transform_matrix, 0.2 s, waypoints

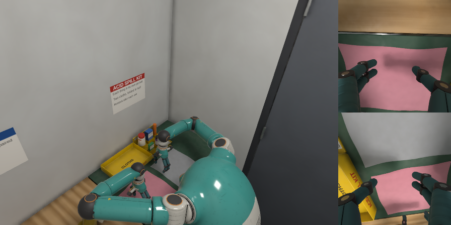R 392 -79 99, 2 10 -100, -98 18 0, 75, tips 0 -47 145, 12 45 147, -12 46 147. L 353 150 55, -2 1 -100, 100 -3 -2, 76, tips 0 47 145, 12 -46 146, -12 -46 146. Base. Camera -188 652 1117, 49 -68 -55, -80 -60 3
right matrix: -0.175 -0.985 0.017 0.392 -0.980 0.175 0.095 -0.079 -0.097 0.000 -0.995 0.099; gripper: 0.075; thumb: 0.000 -0.047 0.145; index: 0.012 0.045 0.147; middle: -0.012 0.046 0.147
left matrix: 0.030 0.999 -0.024 0.353 1.000 -0.030 0.006 0.150 0.005 -0.024 -1.000 0.055; gripper: 0.076; thumb: 0.000 0.047 0.145; index: 0.012 -0.046 0.146; middle: -0.012 -0.046 0.146
base: 0.000 0.000 0.000

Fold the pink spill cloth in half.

right matrix: -0.063 -0.998 -0.006 0.359 -0.998 0.063 0.029 -0.041 -0.029 0.008 -1.000 0.083; gripper: 0.076; thumb: 0.000 -0.046 0.145
left matrix: 0.030 0.999 -0.023 0.353 1.000 -0.030 0.005 0.150 0.004 -0.023 -1.000 0.055; index: 0.012 -0.045 0.147; middle: -0.012 -0.045 0.147
